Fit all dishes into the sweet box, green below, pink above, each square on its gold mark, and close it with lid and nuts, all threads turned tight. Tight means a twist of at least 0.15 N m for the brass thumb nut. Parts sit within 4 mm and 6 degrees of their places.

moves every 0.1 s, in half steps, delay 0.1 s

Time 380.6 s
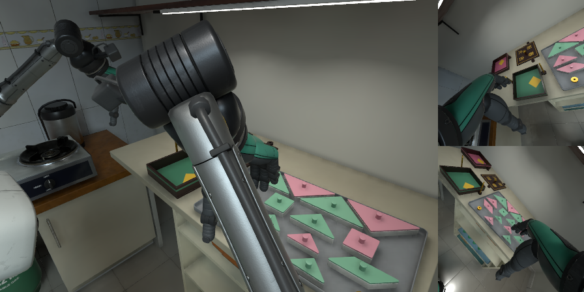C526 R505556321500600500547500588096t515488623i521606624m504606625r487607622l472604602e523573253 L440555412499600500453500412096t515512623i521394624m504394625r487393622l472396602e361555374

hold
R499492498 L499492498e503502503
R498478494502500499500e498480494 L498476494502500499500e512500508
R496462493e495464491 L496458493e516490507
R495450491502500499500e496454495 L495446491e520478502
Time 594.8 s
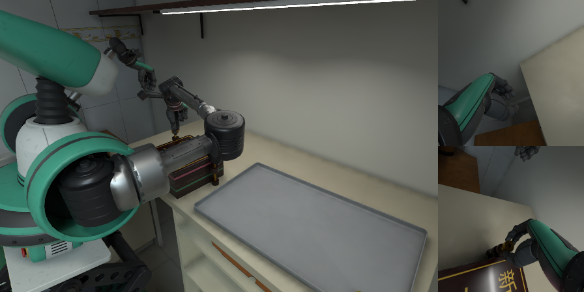C526 R454597482501600500490500599018t515530624i524564626m506562625r490543556l478542551e504561387 L417570540500600500441500419018t515470624i521437625m504437625r488436621l472435609e344575490

hold
Rt503516495i498490497m499493497r500501500
R499500503t503515496i498491497
Rt502515496
R496500500m500494498
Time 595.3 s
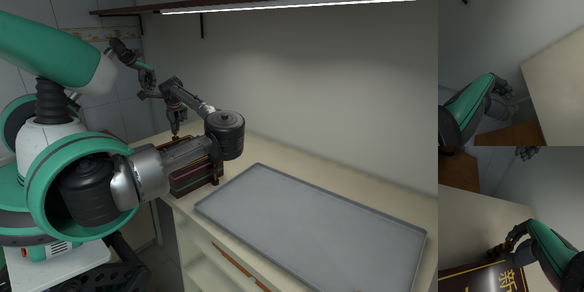C526 R454597482501600500490500599019t516529624i524564626m506562625r490543556l478542551e503561387 L417570540500600500441500419018t515470624i521437625m504437625r488436621l472435609e344575490

hold
R498500497
R500500496
R502500496
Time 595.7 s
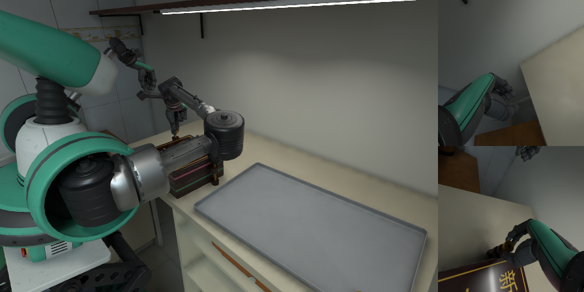C526 R454597482501600500490500599019t516529624i524564625m506562625r490543556l478542551e503561388 L417570540500600500441500419018t515470624i521437625m504437625r488436621l472435609e344575490

R503500498
R503500501
hold
R499500503
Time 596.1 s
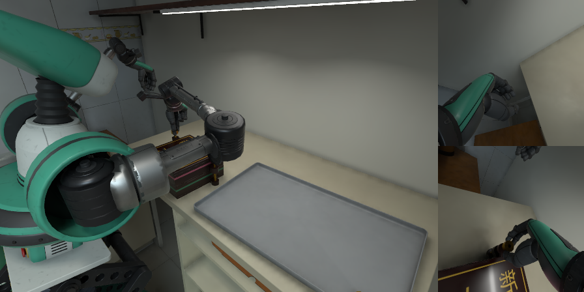C526 R454597482501600500490500599019t516529624i524564625m506562625r490543556l478542551e504561387 L417570540500600500441500419018t515470624i521437625m504437625r488436621l472435609e344575490

R498502501
hold
R499506498
R499508498501500502500
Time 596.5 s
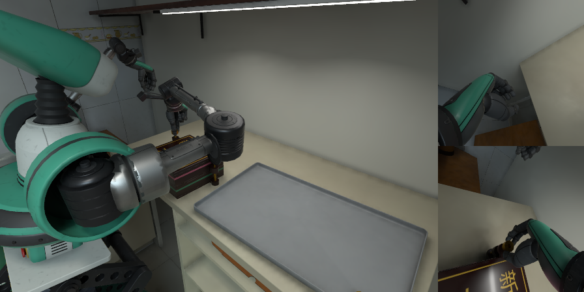C526 R454598482501600500490500599019t516529624i524564625m506562625r490543556l478542551e503562388 L417570540500600500441500419018t515470624i521437625m504437625r488436621l472435609e344575490

R499510498t500515495
R502510499
R500508500
Rt501517495
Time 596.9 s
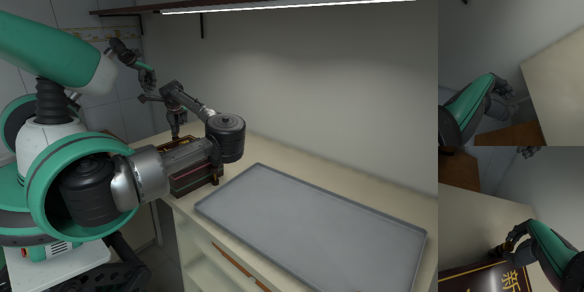C526 R454599482500600501490499599019t515529624i524564625m506562625r490543556l478542551e504563387 L417570540500600500441500419018t515470624i521437625m504437625r488436621l472435609e344575490

Rt501519495i498490497m500493497
Rt502521494i498489497m500492497
R500500500500500500500t502522493i498488496
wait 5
Rt501514496i499492498m500494498
Rt500503499i500498499m500499499
Rt500499500i500501500m500501500
Rt500499500i500501500m500502500
Rt500499500i500502500m500502500
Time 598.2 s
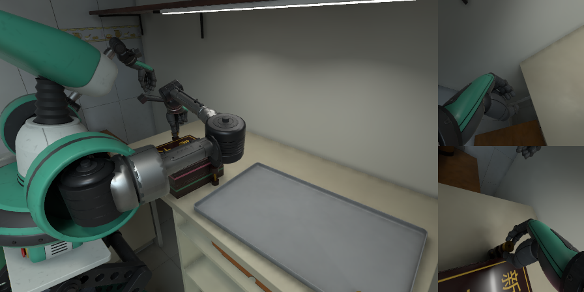C526 R454600482500600501490499599022t515527624i524565625m506563625r490543556l478542551e504563387 L417570540500600500441500419018t515470624i521437625m504437625r488436621l472435609e344575490

Rt500498500i500503500m500503500
Rt500494500i500506500m500507500r500499502l500499501
Rr500500504l501498505
Rt500497500r500499504l500499503
Rr500497504l501499505
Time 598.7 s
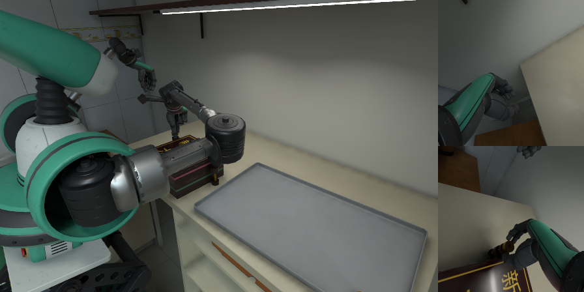C526 R454600482500600501490499599033t515522624i524570625m506570625r490543558l478541553e504563387 L417570540500600500441500419018t515470624i521437625m504437625r488436621l472435609e344575490

R502494499t500501500r500497504l501499504
R505478497500502500500r500499504
R513460490500506500500r500501503l500499502
R532450475500512500500r500500502
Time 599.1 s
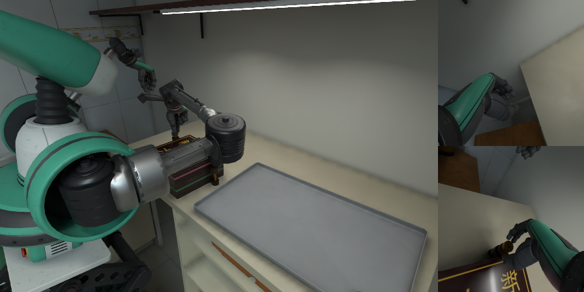C526 R455597482500600501491499600034t515522624i524571625m506571625r490540564l479539558e504561386 L417570540500600500441500419018t515470624i521437625m504437625r488436621l472435609e344575490

R554456457500520500500t500499500i500501500m500501500r500500502l500500501
R578474439500528500500e541484435
R593490425500534500500m500501500e546490416
R600498417498538501500e544498408
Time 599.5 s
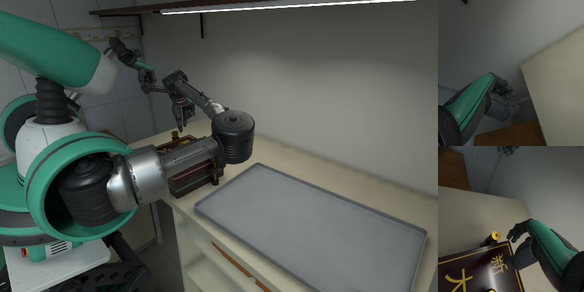C526 R465590474500600501504499600035t515522624i524572625m506572625r490540566l478539559e510559378 L417570540500600500441500419018t515470624i521437625m504437625r488436621l472435609e344575490

R601500412498540501500e538500402
R600502410497542499500e532502399
R599500408497542499500e523504399
R596498406497540499500e514502397
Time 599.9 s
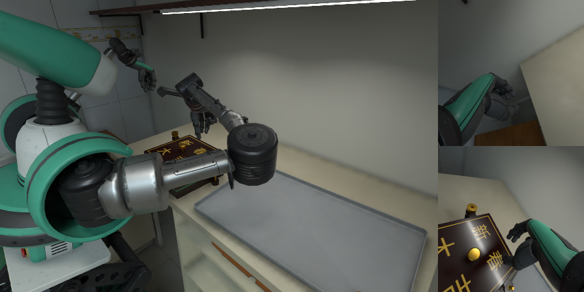C526 R486590455500600502532499595036t515521624i524572625m506572625r490540566l478539559e517559357 L417570540500600500441500419018t515470624i521437625m504437625r488436621l472435609e344575490

R595500404497540499500e507504397
R594500402497542499500e499504399
R593500400497542499500e492504398
R590500400498540501500
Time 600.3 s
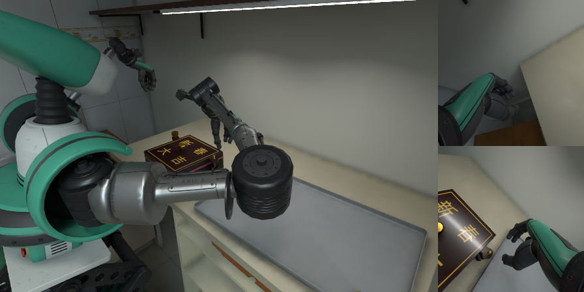C526 R505590435500600501559499581036t515521624i524572625m506572625r490540566l478539559e519560335 L417570540500600500441500419018t515470624i521437625m504437625r488436621l472435609e344575490

R588502396498540501500
R587510394497542499500
R586516393497542499500
R583526392497540499500
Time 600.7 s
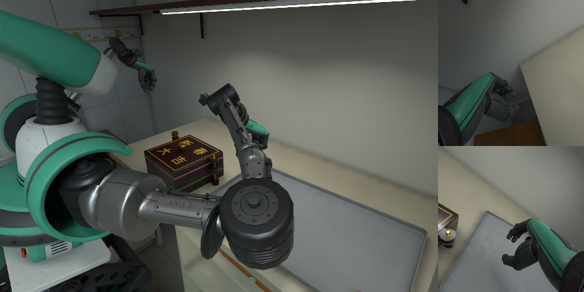C526 R525591410500600501582499557036t515521624i524572625m506572625r490540566l478539559e512563310 L417570540500600500441500419018t515470624i521437625m504437625r488436621l472435609e344575490

R579534390499540498500
R578540388499540498500
R576542387500540500500
R574542384498542501500
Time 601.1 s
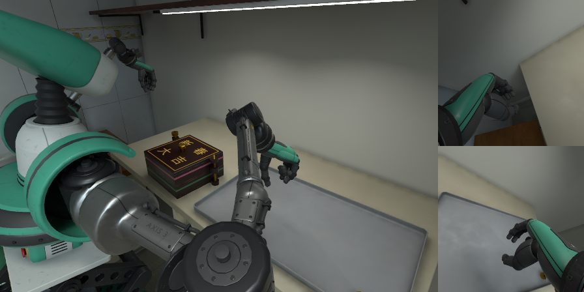C526 R540597389501600501594499535036t515521624i524572625m506572625r490540566l478539559e503564297 L417570540500600500441500419018t515470624i521437625m504437625r488436621l472435609e344575490

R573542382498542501500
R570542381497540499500e455508454
R569542379499540498500
R568542378499540498500
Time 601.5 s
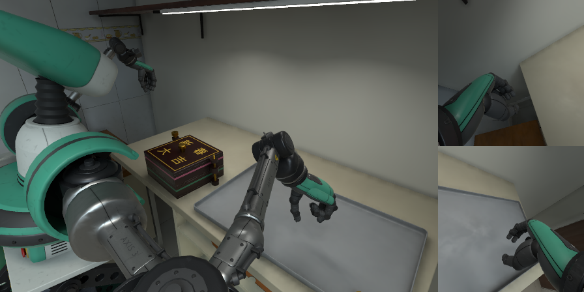C526 R556607361500600500600500502036t515521624i524572625m506572625r490540566l478539559e490566284 L417570540500600500441500419018t515470624i521437625m504437625r488436621l472435609e344575490

R564542378500540500500
R554536390500536500500
R543528411499528498500
R530520439497520499500
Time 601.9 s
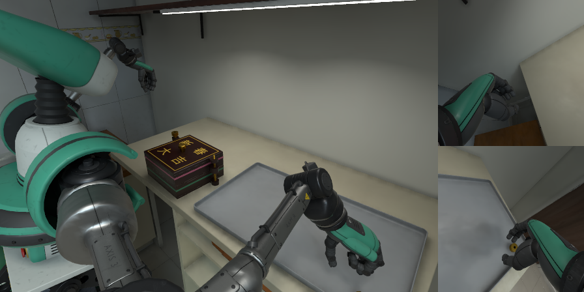C526 R567615339499600501597501477036t515521624i524572625m506572625r490540566l478539559e485565280 L417570540500600500441500419018t515470624i521437625m504437625r488436621l472435609e344575490

R517512465499512498500
R507504484
hold
hold
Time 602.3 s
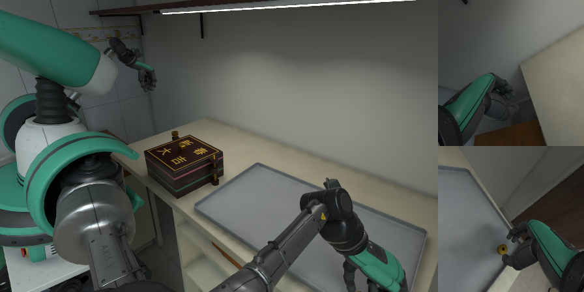C526 R571618330500600500595500468036t515521624i524572625m506572625r490540566l478539559e484564279 L417570540500600500441500419018t515470624i521437625m504437625r488436621l472435609e344575490

hold
hold
R498506504
R496514505
R497526502499500503500
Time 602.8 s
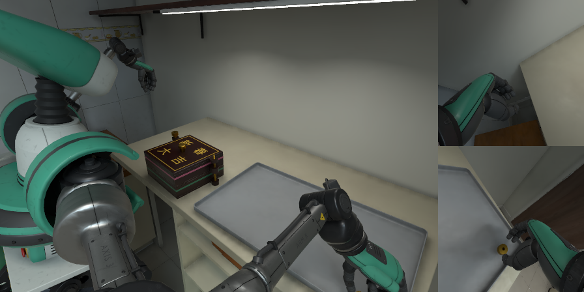C526 R571619330500600500595500468036t515521624i524572625m506572625r490540566l478539559e484564280 L417570540500600500441500419018t515470624i521437625m504437625r488436621l472435609e344575490

R498532501t500503500i500497500m500497500
R498530501t500505500i500495500m500495500
R498520501t500505500i500495500m500495500
R500508500t500505500i500495500m500495500
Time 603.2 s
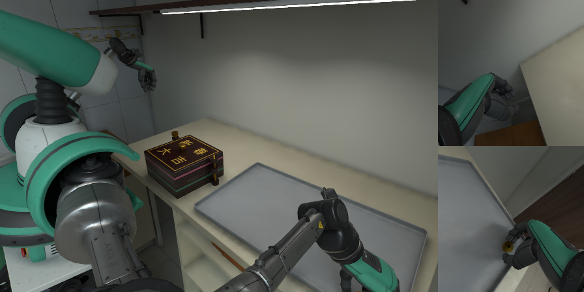C526 R570625331499600500595501468029t515525624i524568625m506568625r490540566l478539559e485564280 L417570540500600500441500419018t515470624i521437625m504437625r488436621l472435609e344575490

Rt500504500i500495500m500495500
R499500498t500504500i500494500m500495500
Rt501503499i500498499m500498499
Rt501512497i499495498m500496498r500500498l501500498
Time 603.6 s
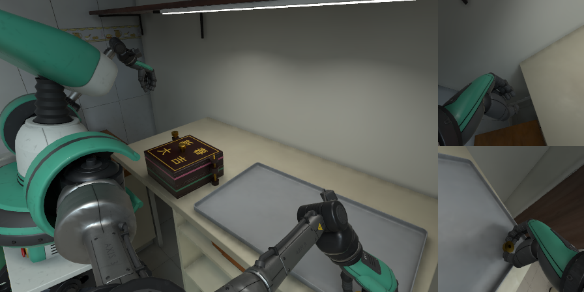C526 R570625330499600500595501468022t515527625i524564626m506564626r490540566l478539559e485564280 L417570540500600500441500419018t515470624i521437625m504437625r488436621l472435609e344575490

Rt502520493i498492497m500493496r500500497
Rt502522493i498490497m500491496r500500497l501500497
Ri498489497m500490496r500500497
Rr500500497l501500497
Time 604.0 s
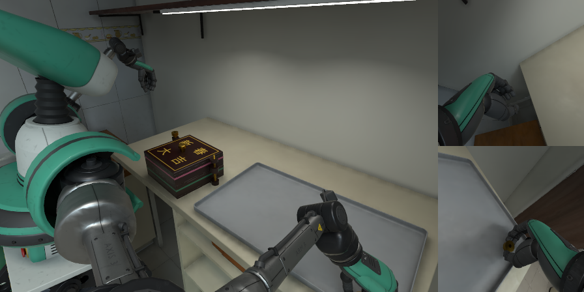C526 R570625330499600500595501468019t515530624i524564625m506564625r490540563l479539556e485564280 L417570540500600500441500419018t515470624i521437625m504437625r488436621l472435609e344575490

Rr500500497
Rr500500497l500500498
Rr500501497l500500498
R500498500
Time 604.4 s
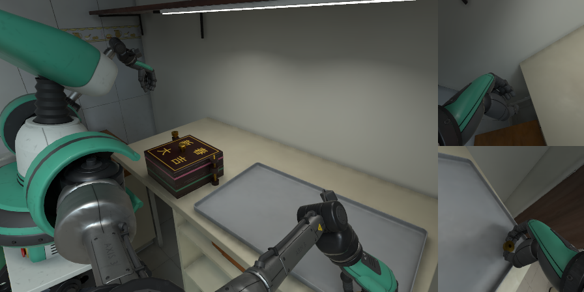C526 R570625330499600500595501468019t515530624i524564625m507564625r490540560l479539554e485564280 L417570540500600500441500419018t515470624i521437625m504437625r488436621l472435609e344575490

R500488500r500501498l500501498
R499472503e495508496
R495446507500494500500
R487426517500484500500r499501499l500501499
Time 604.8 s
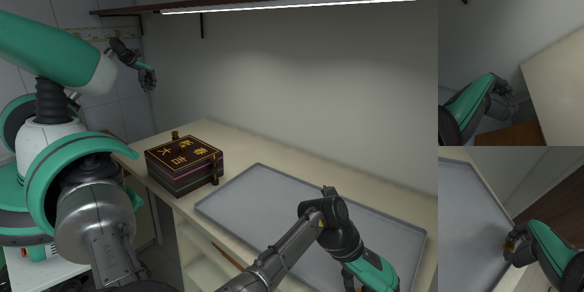C526 R570621331499600500595501468019t515530624i524564625m507564625r490541557l479540552e484565280 L417570540500600500441500419018t515470624i521437625m504437625r488436621l472435609e344575490

R473414534500468500500
R459408553500452500500
R445408573500434500500r500502499l500501500
R436410585500422500500e496510498
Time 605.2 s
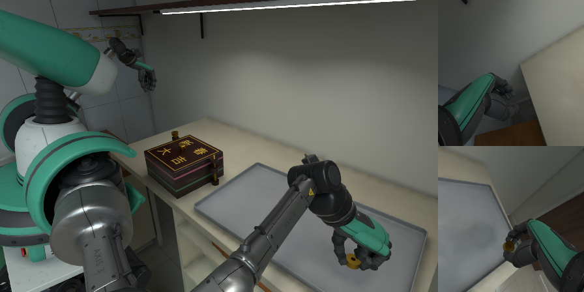C526 R564603339500600499600500495019t515530624i524564625m507564625r490542556l478541551e482565278 L417570540500600500441500419018t515470624i521437625m504437625r488436621l472435609e344575490

R433418592500416500500
R431430593501414502500
R432452595501414502500
R431476593501414502500
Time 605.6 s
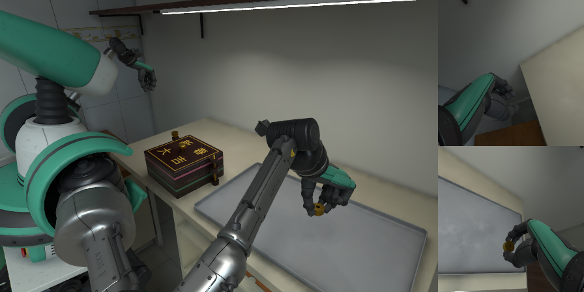C526 R549587361501600498581500559019t515530624i524564625m507564625r490543556l478542551e484566280 L417570540500600500441500419018t515470624i521437625m504437625r488436621l472435609e344575490

R429492594503414501500
R430498596504414502500
R432500595502414503500
R432500595501414502500
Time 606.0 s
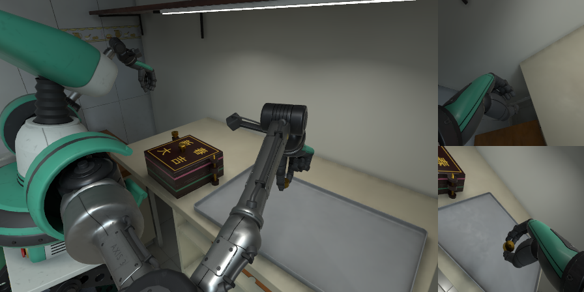C526 R536586378501600499539500592019t515530624i524564625m507564625r490543556l478542551e490565284 L417570540500600500441500419018t515470624i521437625m504437625r488436621l472435609e344575490

R431500593501414502500
R429502594501414502500
R429502594501414502500e567486593
R432500595501416502500
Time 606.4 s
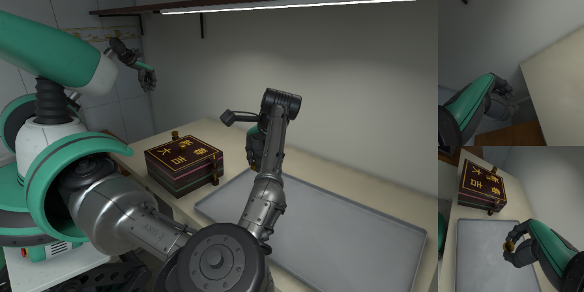C526 R522586398501600500477501597019t515530624i524564625m507564625r490543556l478542551e504563297 L417570540500600500441500419018t515470624i521437625m504437625r488436621l472435609e344575490

R432498595501416502500
R431502593501416502500
R430504591500416500500
R432506590500418500500e519494649
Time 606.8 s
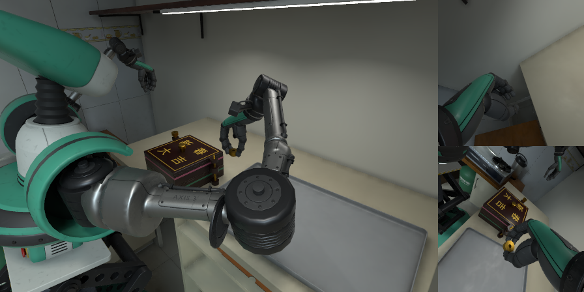C526 R507586420501600500420501560019t515530624i524564625m507564625r490543556l478542551e518561330 L417570540500600500441500419018t515470624i521437625m504437625r488436621l472435609e344575490

R439520582500426500500e504498636
R448530569500436500500e493504620
R462532547500454500500e490508582
R478522529502472499500
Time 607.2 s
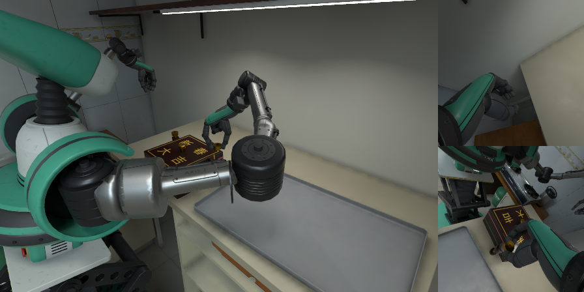C526 R497591435500600499402500520019t515530624i524564625m507564625r490543556l478542551e519561350 L417570540500600500441500419018t515470624i521437625m504437625r488436621l472435609e344575490

R491512512502488499500
hold
hold
hold
hold
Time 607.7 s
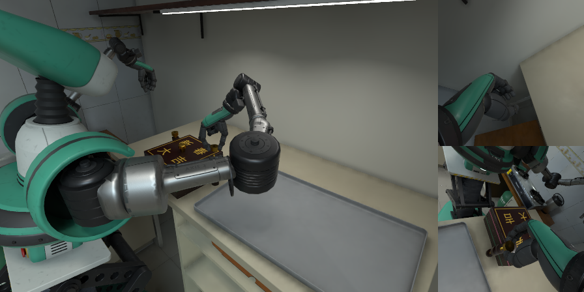C526 R495593437501600500401501512019t515530624i524564625m507564625r490543556l478542551e518562357 L417570540500600500441500419018t515470624i521437625m504437625r488436621l472435609e344575490

R497502499
R497506499501500502500
R500508500
R500508500
R500510500498500501500
